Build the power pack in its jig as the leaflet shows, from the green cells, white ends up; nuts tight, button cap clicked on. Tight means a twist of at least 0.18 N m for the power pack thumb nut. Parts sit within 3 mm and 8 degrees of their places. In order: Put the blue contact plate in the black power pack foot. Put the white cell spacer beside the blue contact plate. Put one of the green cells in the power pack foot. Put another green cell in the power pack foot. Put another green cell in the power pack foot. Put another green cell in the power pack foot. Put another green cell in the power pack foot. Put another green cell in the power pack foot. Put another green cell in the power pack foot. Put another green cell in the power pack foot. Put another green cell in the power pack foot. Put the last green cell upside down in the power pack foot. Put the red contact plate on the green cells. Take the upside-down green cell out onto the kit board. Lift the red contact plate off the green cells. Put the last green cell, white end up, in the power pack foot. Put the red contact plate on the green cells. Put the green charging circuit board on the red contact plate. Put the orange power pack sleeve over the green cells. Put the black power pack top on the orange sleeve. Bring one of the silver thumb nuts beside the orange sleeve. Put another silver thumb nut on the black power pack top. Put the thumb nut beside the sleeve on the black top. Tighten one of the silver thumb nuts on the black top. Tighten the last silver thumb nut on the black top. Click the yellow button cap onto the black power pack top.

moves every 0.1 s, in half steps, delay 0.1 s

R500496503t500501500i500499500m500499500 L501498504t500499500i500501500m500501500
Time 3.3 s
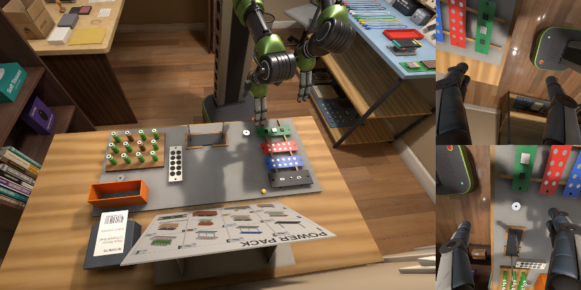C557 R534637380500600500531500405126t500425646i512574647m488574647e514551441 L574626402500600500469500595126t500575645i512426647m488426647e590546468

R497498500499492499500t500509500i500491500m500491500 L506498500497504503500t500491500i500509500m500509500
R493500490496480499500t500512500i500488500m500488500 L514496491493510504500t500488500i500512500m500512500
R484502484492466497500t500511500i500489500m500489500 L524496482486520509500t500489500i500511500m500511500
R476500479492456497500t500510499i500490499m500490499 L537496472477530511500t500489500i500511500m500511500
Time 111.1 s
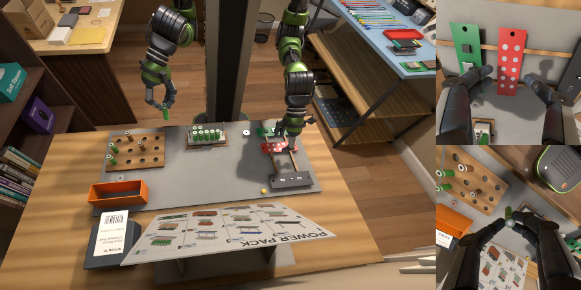C557 R459623368500599488567509573009t500487646i512514647m488512647e466608465 L566658357499600502513502401052t500535646i512466647m488466647e575608459

R643504526490488499500
R637512524492490497500
R605542519494492497500
R567574512
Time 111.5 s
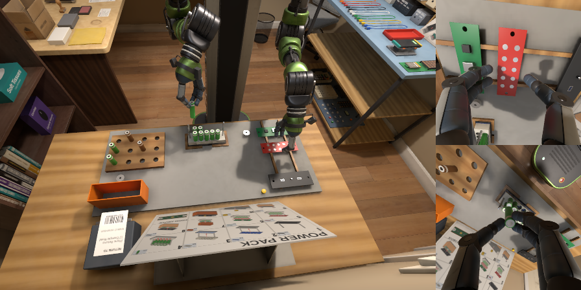C557 R482623372501598482563513577009t500487646i512514647m488512647e460607467 L566658357499600502513502401052t500535646i512466647m488466647e575608459

R531600506
R513604499
R504586490
R503562483
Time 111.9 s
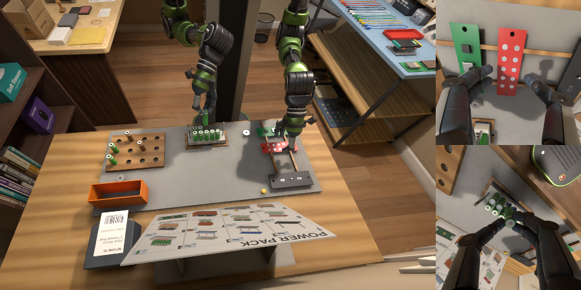C557 R490637373502598481561514578009t500487646i512514647m488512647e456606469 L566658357499600502513502401052t500535646i512466647m488466647e575608459

R503536486
R503518492
hold
hold
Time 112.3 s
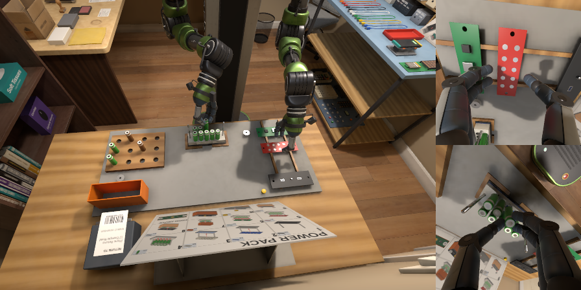C557 R491645371502598482561513578009t500487646i512514647m488512647e457606468 L566658357499600502513502401052t500535646i512466647m488466647e575608459

hold
R499502496501500499500
R497506492503500497500
R499508490
R499506496
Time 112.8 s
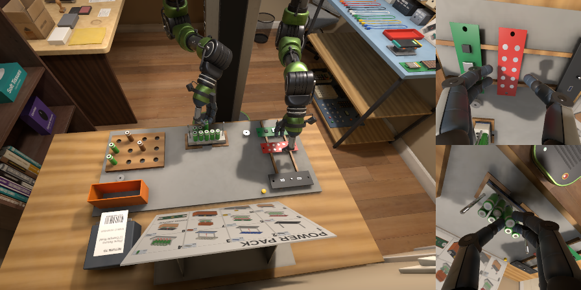C557 R491646370503598482561512578009t500487646i512514647m488512647e458607468 L566658357499600502513502401052t500535646i512466647m488466647e575608459

R500504503
R500502508
R499500510
R500500508501500499500
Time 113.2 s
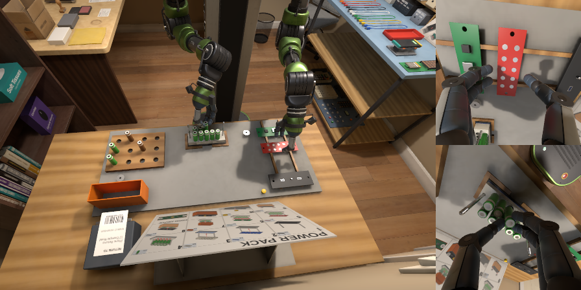C557 R490647369504598483561511578009t500487646i512514647m488512647e458607468 L566658357499600502513502401052t500535646i512466647m488466647e575608459

R499502501506500500500
R500504494513500501500
R501506484523500503500
R503506480527500504500
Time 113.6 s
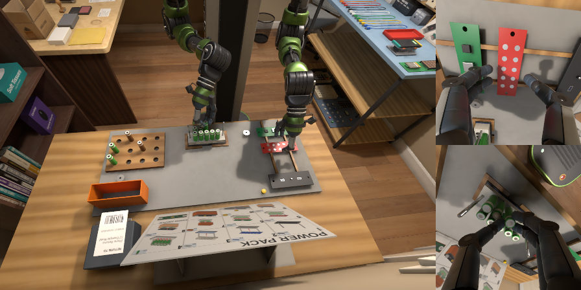C557 R490648370504599485561509578009t500487646i512514647m488512647e459607467 L566658357499600502513502401052t500535646i512466647m488466647e575608459

R503504483523500503500
hold
hold
hold
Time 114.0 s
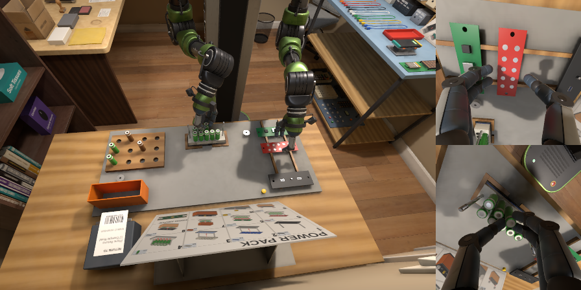C557 R491648367502600498561501579008t500488645i512514647m488513647e463608459 L566658357499600502513502401052t500535646i512466647m488466647e575608458

hold
hold
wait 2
R500502500503500500500
R500500497508500500500t500502499i500495498m500496498
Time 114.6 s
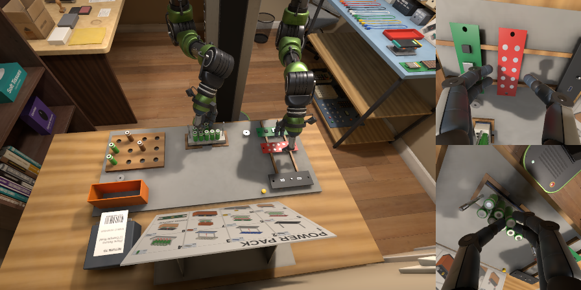C557 R491648367502600498561500579008t500488645i512514647m488513647e464608458 L566658357499600502513502401052t500535646i512466647m488466647e575608458

Rt500501500i500498500m500498500
Rt500499500i500501500m500501500
Rt500498500i500503500m500502500
Rt500497500i500504500m500503500
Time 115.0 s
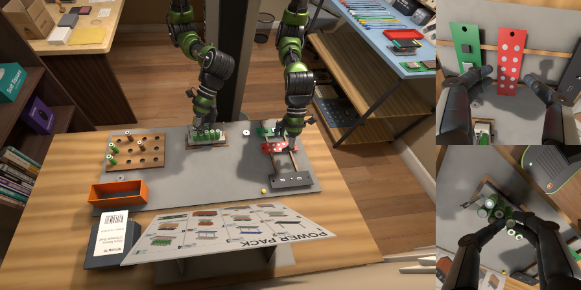C557 R491648367502600502561497579010t500487645i512515647m488513647e465608456 L566658357499600502513502401052t500535646i512466647m488466647e575608458

Rt500497500m500503500
Rt500497500
Ri500499500
R499496501t500497501
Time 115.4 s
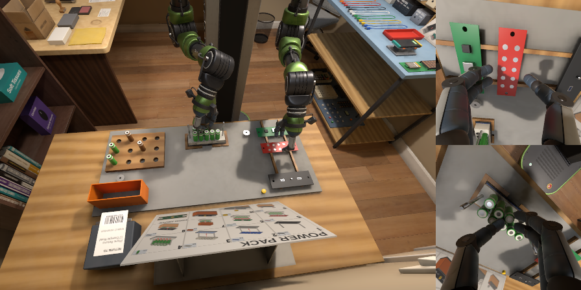C557 R491648367502600502561497579015t500485645i512519647m488517647e465608456 L566657357499600502513502401052t500535646i512466647m488466647e575608459

R499480501
R496460501t500495501i500502500m500503500
R476440496t500497500m500502499
R448432490499502501500
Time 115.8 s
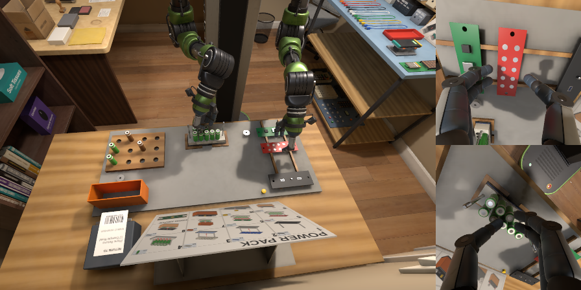C557 R491646367502600502561497579018t500482645i512518647m488518647e465608456 L566658357499600502513502401052t500535646i512466647m488466647e575608459

R412448481499504501500
R384470475499506501500i500500499
R368488471499506501500
R361496469499506501500
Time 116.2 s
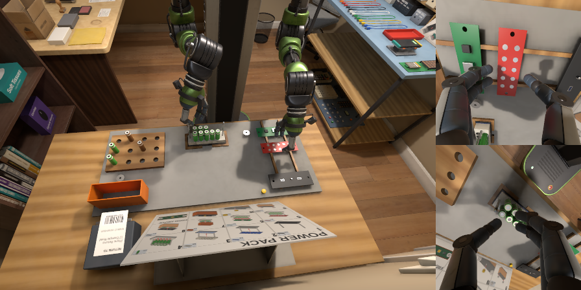C557 R479637364502600502563498578022t500480645i512519647m488519646e466608455 L566658357499600502513502401052t500535646i512466647m488466647e575608459

R360498468499508501500
R358498469
R360498471499508504500
R360498471
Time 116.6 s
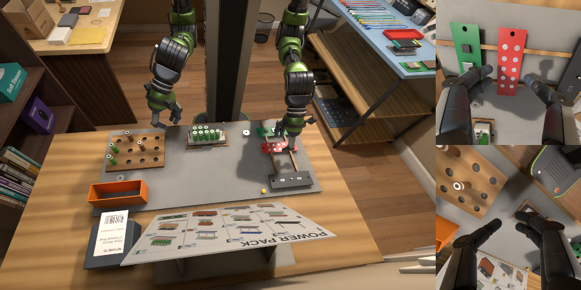C557 R457636358502600502565498576022t500480645i512519646m488519646e467608452 L566658357499600502513502401052t500535646i512466647m488466647e575608459

R360500471499506504500
R360498468497506503500
R360498468497508503500
R361500469497508503500
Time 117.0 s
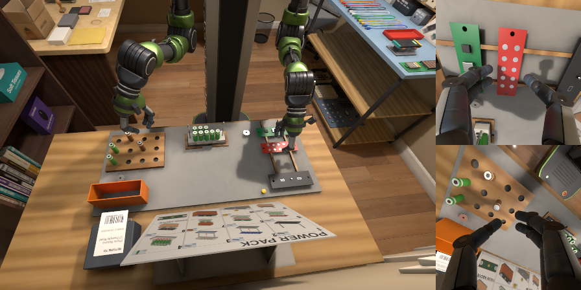C557 R434636353501600501568499573022t500480645i512519646m488519646e465608445 L566658357499600502513502401052t500535646i512466647m488466647e575608459

R368514471
R381532475499506501500
R415548483499504501500
R452554492
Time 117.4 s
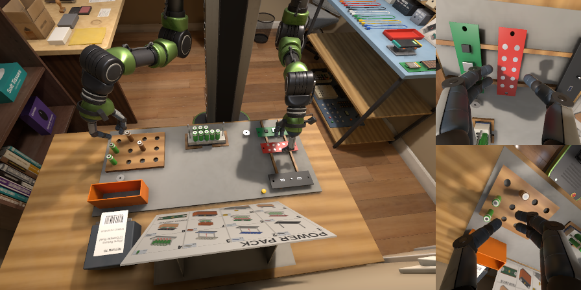C557 R412638347500600500571499571022t500480645i512519646m488519646e459607435 L566658357499600502513502401052t500535646i512466647m488466647e575608459

R480542497
R496524501
hold
R503502503
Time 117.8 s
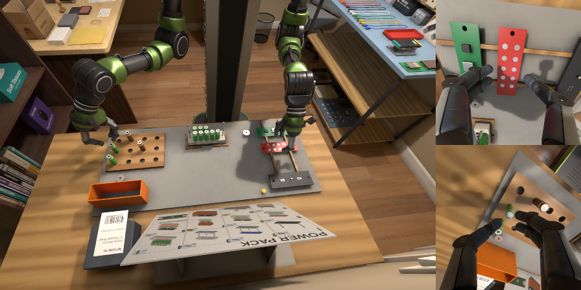C557 R405646346500600500571500570022t500480645i512519646m488519646e457606434 L565658357499600502513502401052t500535646i512466647m488466647e575608459

hold
R501500501
hold
hold
R501514501
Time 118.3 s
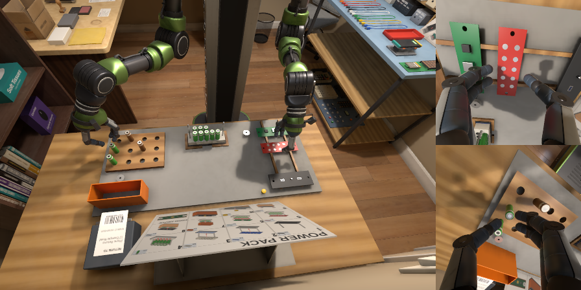C557 R405646346500600500572500570022t500480645i512519646m488519646e457606434 L565658357499600502513502401052t500535646i512466647m488466647e575608459

R501530501
R501540501
R501538501
R501526501
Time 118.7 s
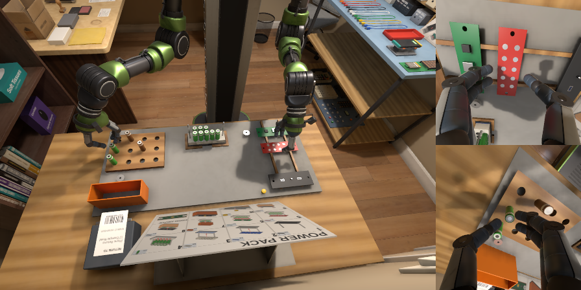C557 R405650346500600500571500570022t500480645i512519646m488519646e458606434 L566658357499600502513502401052t500535646i512466647m488466647e575608459

hold
hold
Rt500504500i500497500m500496500
Ri500496500
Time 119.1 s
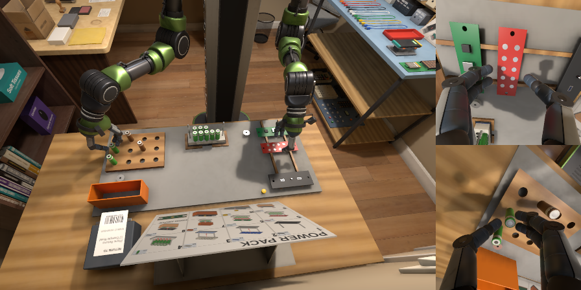C557 R405654346500600500571500570022t500480645i512519646m488519646e458607435 L565658357499600502513502401052t500535646i512466647m488466647e575608459

Rt500504500m500495500
Rt500504500i500496500m500495500
Rt500504500i500496500m500495500
Rt500504500i500496500
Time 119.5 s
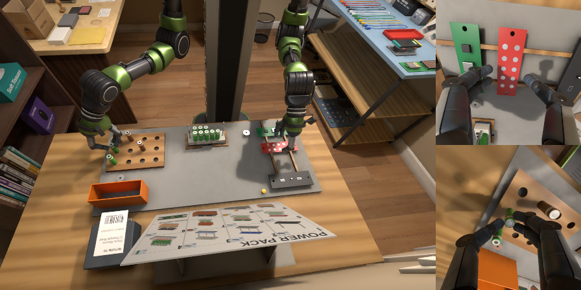C557 R405654346500600500572500570013t500485645i512515646m488514647e458607435 L566658357499600502513502401052t500535646i512466647m488466647e575608459

Rt500501500i500501500m500499500
Rt500503498i500498499m500497498
R501496501t500505497i500497498m500496498
R501480501t500505498i500496499
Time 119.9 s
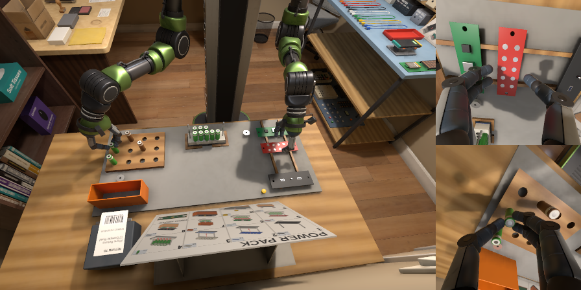C557 R405654346500600500571500570011t500486645i512514646m488513647e458607435 L566658357499600502513502401052t500535646i512466647m488466647e575608459

R501456501i500496499m500496499
R501418501
R503388503
R510370504
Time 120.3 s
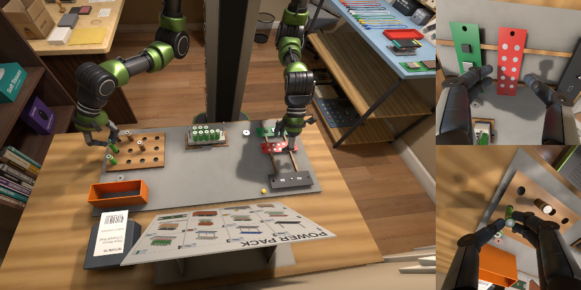C557 R405648346500600500572500570010t500486645i512514646m488513647e458606434 L565658357499600502513502401052t500535646i512466647m488466647e575608459

R524370510
R557392520497498500500
R589422529494496500500
R616458539494494500500
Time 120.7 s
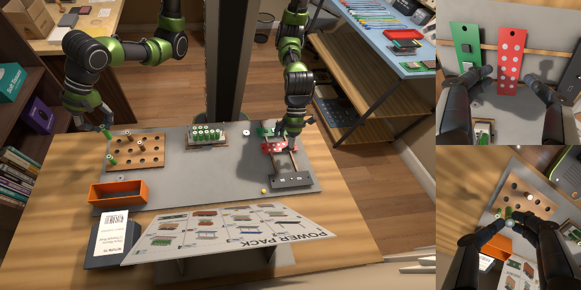C557 R410626347499600498571502570010t500486645i512514646m488513647e457606431 L565658357499600502513502401052t500535646i512466647m488466647e575608459

R630480542493494499500
R635494543493494499500
R636498545493494499500
R635500543493494499500
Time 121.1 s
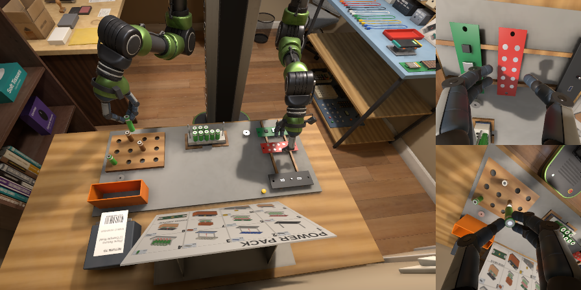C557 R431623354499600494569505572010t500486645i512514646m488513647e464608442 L566658357499600502513502401052t500535646i512466647m488466647e575608459

R635500543493494499500
R635500543492494497500
R636500545492494497500
R636500545492494497500
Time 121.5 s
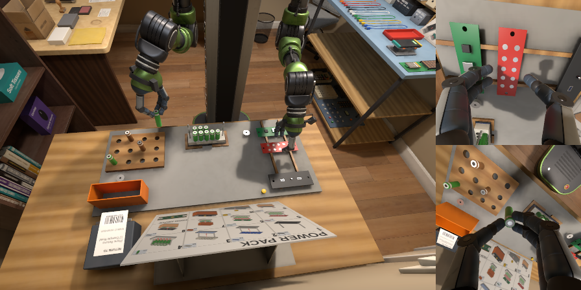C557 R453623361500599490566508574010t500486645i512514646m488513647e467608455 L566658357499600502513502401052t500535646i512466647m488466647e575608459

R635502543493494499500
R635502543493494499500
R635502543493492499500
R633506542492492497500
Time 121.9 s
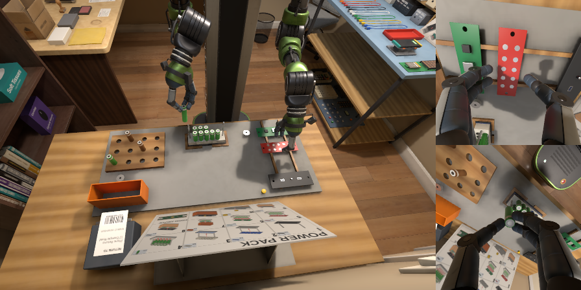C557 R475623368500599485564512576010t500486645i512514646m488513647e464608463 L566658357499600502513502401052t500535646i512466647m488466647e575608459

R625516539
R593546531494496497500
R555576518
R524598507
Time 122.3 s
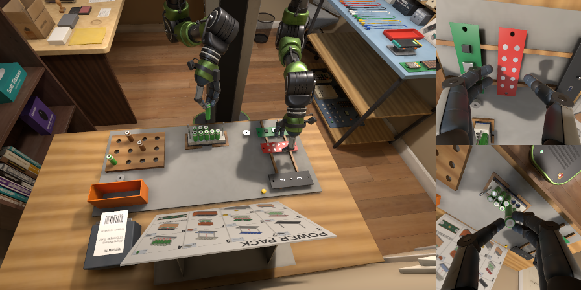C557 R493625373501598481562514577010t500486645i512514646m488513647e459607463 L566658357499600502513502401052t500535646i512466647m488466647e575608459

R507600499
R504582490
R503560483
R503534486
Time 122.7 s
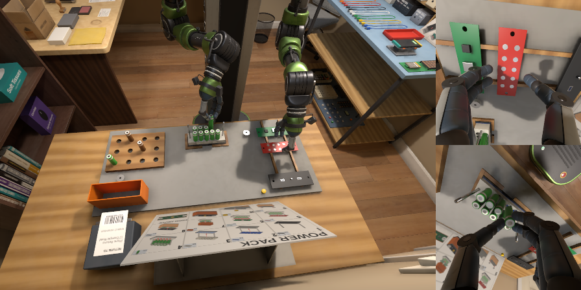C557 R496643373502598481561514578010t500486645i512514646m488513647e456607466 L566658357499600502513502401052t500535646i512466647m488466647e575608459

R501516490
hold
R500502500
hold
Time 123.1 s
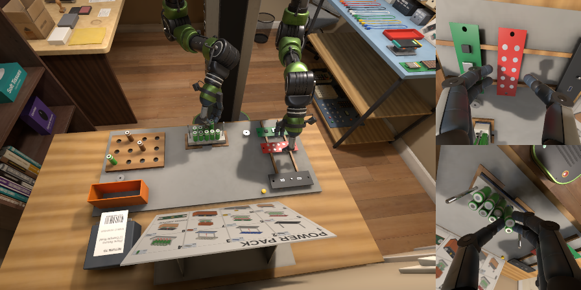C557 R496646371502598481561514578010t500486645i512514646m488513647e457607465 L566658357499600502513502401052t500535646i512466647m488466647e575608459

R500500503
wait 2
R499500499501500499500
R499502496504498496500
R499504496
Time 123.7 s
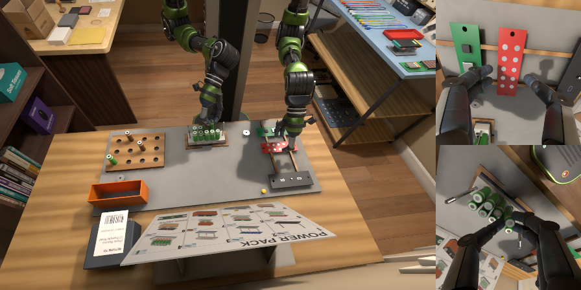C557 R496646371502598481561513578010t500486645i512514646m488513647e457607465 L566658357499600502513502401052t500535646i512466647m488466647e575608459

R500504500
hold
R499500507
R499500510
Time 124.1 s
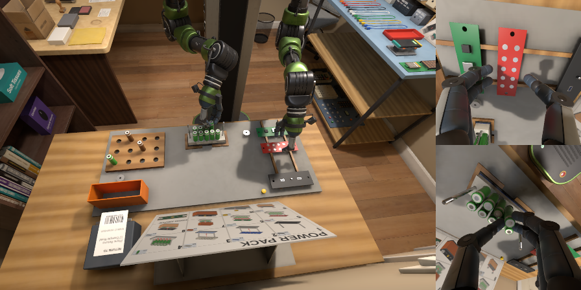C557 R496647370504598483561511579010t500486645i512514646m488513647e458607465 L566658357499600502513502401052t500535646i512466647m488466647e575608459

R499500510501500501500
R500502503507502501500
R501504493513500501500
R501506484521500501500
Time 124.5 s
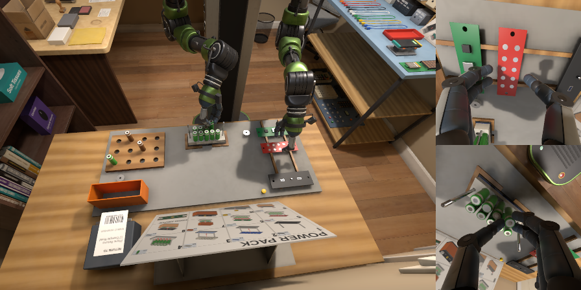C557 R496647371503599485561510578010t500487645i512514646m488513647e458607465 L566657357499600502513502401052t500535646i512466647m488466647e575608459

R503506480525500503500
R503504486523500503500
Ri500496498m500495498
hold
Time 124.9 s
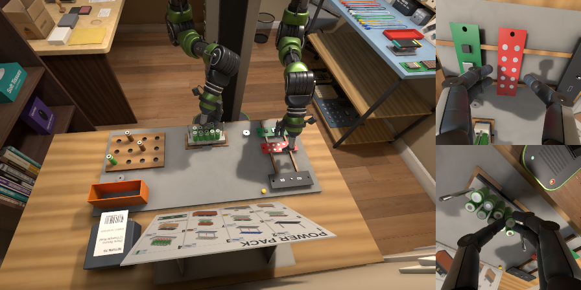C557 R496648368502600497561501579009t500487645i512514646m488513647e463608458 L566658357499600502513502401052t500535646i512466647m488466647e575608459

hold
hold
R500500497503500500500
R501498496507500501500t500502500i500496499m500496499
Rt500501500i500499500m500499500
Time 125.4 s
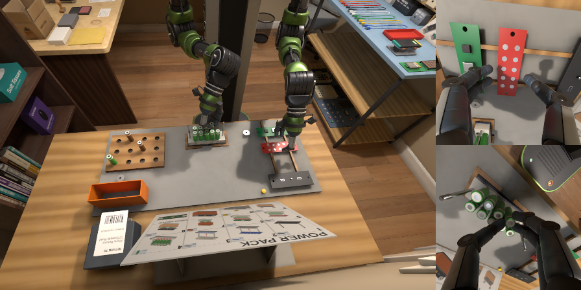C557 R496648368502600499561500579009t500487645i512514646m488513647e464608457 L566658357499600502513502401052t500535646i512466647m488466647e575608459

Rt500499500i500501500m500501500
R499498501t500498500i500502500m500502500
R499498501i500502500m500502500
hold
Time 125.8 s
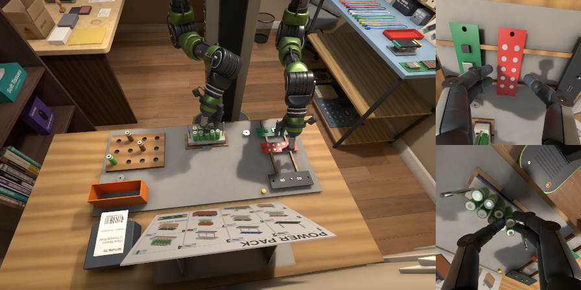C557 R496648368501600502561498579012t500486645i512515646m488514647e465608455 L566658357499600502513502401052t500535646i512466647m488466647e575608459

hold
Rt500498500m500502500
R500496500
R501480501t500498500
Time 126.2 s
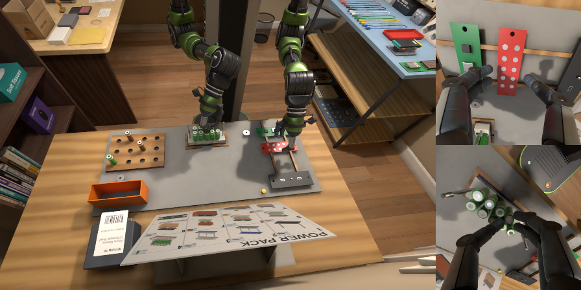C557 R496648368501600502561498579015t500484645i512517646m488516647e465608455 L566658357499600502513502401052t500535646i512466647m488466647e575608459

R497460500t500497500i500502500m500503499
R477442494t500497500
R453434485500502500500i500502500m500502500
R421450472
